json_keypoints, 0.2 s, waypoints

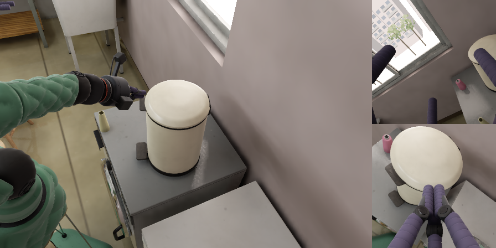R 413 -331 519, 73 -33 -59, 18 -75 64, 2. L 413 46 743, 64 -76 -7, -76 -63 -13, 102. Camera -161 -634 1155, 62 16 -77, 34 -94 8
{"right": {"points": [325.0, -290.7, 590.4, 410.9, -322.7, 512.2, 414.9, -339.0, 526.3]}, "left": {"points": [336.1, 138.0, 751.4, 366.5, 7.8, 735.1, 459.8, 84.9, 750.7]}}

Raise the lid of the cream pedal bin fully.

{"right": {"points": [362.2, -240.0, 540.9, 437.6, -286.6, 459.4, 442.7, -299.6, 474.1]}, "left": {"points": [337.2, 137.7, 751.1, 367.5, 7.6, 734.8, 460.8, 84.6, 750.4]}}
